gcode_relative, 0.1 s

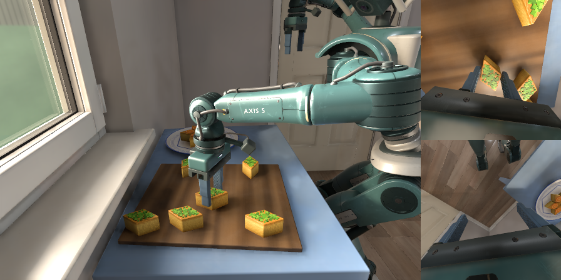R 336 -105 1068, 0 0 -100, 0 100 0, 110. L 216 583 803, 0 0 -100, -18 98 0, 46. Base. Camera -118 964 1163, 60 -69 -40, -77 -64 -5

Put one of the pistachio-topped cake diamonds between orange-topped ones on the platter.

T2 G91 G1 X0.0 Y0.0 Z0.0 A0.0 B0.0 C0.0 S42.6
